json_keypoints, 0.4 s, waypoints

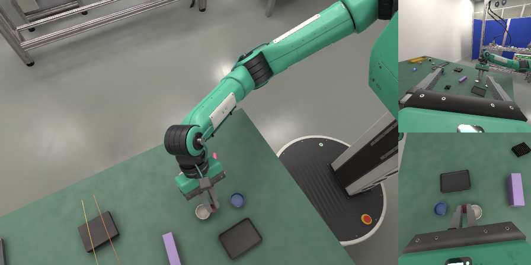R 664 63 896, -15 56 -81, 97 26 0, 11. L 538 409 1144, 65 -76 -7, -75 -63 -18, 110. Camera 748 229 1609, -15 -47 -87, -95 31 -1
{"right": {"points": [681.7, -3.9, 993.5, 649.0, 59.5, 895.7, 679.0, 67.4, 895.8]}, "left": {"points": [459.6, 499.6, 1152.6, 488.7, 367.8, 1132.5, 586.7, 449.9, 1155.8]}}

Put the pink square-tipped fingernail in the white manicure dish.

{"right": {"points": [705.9, -8.1, 983.1, 674.4, 55.7, 885.3, 703.3, 63.2, 885.4]}, "left": {"points": [459.9, 499.7, 1152.3, 488.9, 367.8, 1132.2, 587.0, 449.9, 1155.5]}}
